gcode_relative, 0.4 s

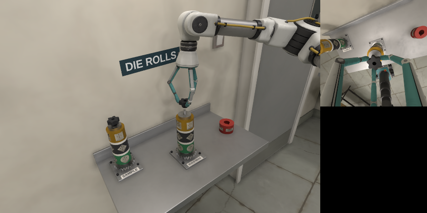R 596 -92 1092, 2 12 -99, -75 -65 -9, 40, tips 0 -23 198, 24 15 199, -24 15 199. Base. Camera 67 322 1444, 76 -43 -48, -54 -84 -10

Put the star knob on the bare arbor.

G91 G1 X-0.1 Y0.9 Z-2.4 A-0.6 B0.4 C0.0 S25.1
